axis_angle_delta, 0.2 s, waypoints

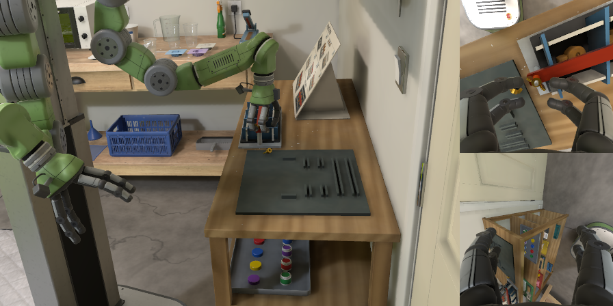R 335 -312 129, 56 22 -80, -73 -32 -60, 126, tips 18 -74 147, 18 74 147, -18 74 147, -18 -74 147. L 452 341 63, -1 0 -100, 8 100 0, 36, tips 19 26 130, 18 -26 131, -18 -26 131, -18 26 131. Base. Camera 937 -977 640, -38 82 -42, 92 39 -6

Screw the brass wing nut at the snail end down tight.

right position: 0.0 0.0 0.0; index: 0.0 0.0 0.0
left position: 0.0 0.2 0.0; rotation: 0.04 -0.02 1.00 5.4; gripper: 3.6; thumb: 0.0 0.0 0.0; index: 0.0 0.0 0.0; middle: 0.0 0.0 0.0; ring: 0.0 0.0 0.0
base: 0.0 0.0 0.0
